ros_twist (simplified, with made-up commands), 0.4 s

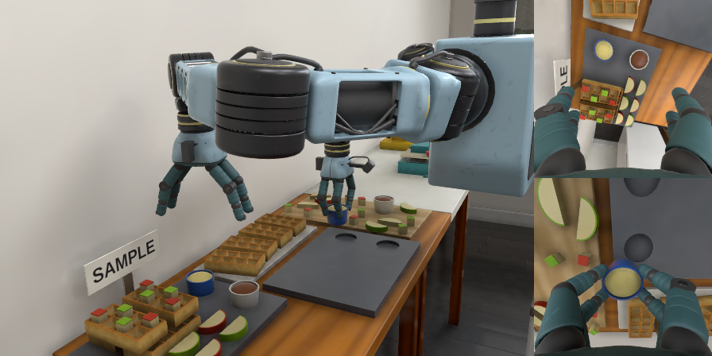R 399 -114 926, 0 -1 -100, -8 100 -1, 37, tips 19 -26 130, 19 27 131, -19 27 131, -19 -27 131. L 417 329 1061, 0 0 -100, -95 -32 0, 112, tips 19 71 128, 19 -71 128, -19 -71 128, -19 71 128. Base. Camera -127 889 1331, 57 -78 -28, -81 -58 -4

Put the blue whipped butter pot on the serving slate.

right_twist: {linear: {x: -0.062, y: 0.039, z: -0.024}, angular: {x: 0.00, y: 0.00, z: 0.00}}
right_gripper: {position: 0.022}
right_thumb: {thumb_x: 0.000, thumb_y: 0.000, thumb_z: 0.000}
right_index: {index_x: 0.000, index_y: 0.000, index_z: 0.000}
right_middle: {middle_x: 0.000, middle_y: 0.000, middle_z: 0.000}
right_ring: {ring_x: 0.000, ring_y: 0.000, ring_z: 0.000}
left_twist: {linear: {x: 0.000, y: 0.000, z: 0.000}, angular: {x: 0.00, y: 0.00, z: 0.00}}
left_gripper: {position: 0.112}
left_thumb: {thumb_x: 0.000, thumb_y: 0.000, thumb_z: 0.000}
left_index: {index_x: 0.000, index_y: 0.000, index_z: 0.000}
left_middle: {middle_x: 0.000, middle_y: 0.000, middle_z: 0.000}
left_ring: {ring_x: 0.000, ring_y: 0.000, ring_z: 0.000}
cmd_vel: {linear: {x: 0.000, y: 0.000}, angular: {z: 0.000}}
